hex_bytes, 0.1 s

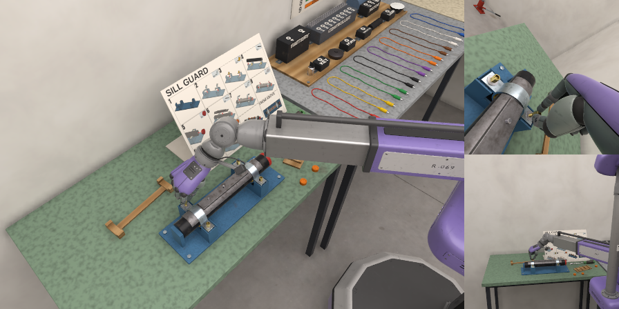R -140 834 573, -21 97 13, -70 -6 -71, 0, tips 16 43 122, 16 64 122, 7 33 71, -8 28 64, -17 31 57. Base. Camera 929, -2 75 66, 100 2 0

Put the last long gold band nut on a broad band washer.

8057FC810800800800FF6800800800800800800800800800800800800800800800800800800
